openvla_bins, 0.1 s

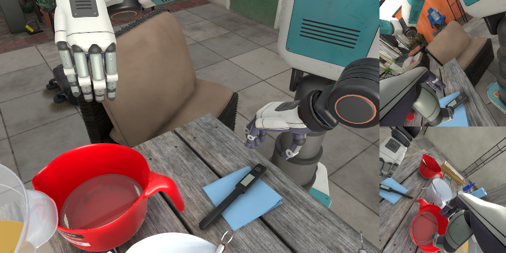R -140 -72 458, -11 74 66, 37 65 -66, 45, tips 15 18 122, 21 78 123, 4 78 123, -12 78 119, -28 80 107. L 167 38 571, 0 73 68, 70 49 -53, 45, tips 15 -17 122, 21 -78 123, 4 -77 123, -13 -78 119, -27 -79 107. Camera 525, -1 -76 -65

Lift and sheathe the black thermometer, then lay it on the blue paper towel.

done
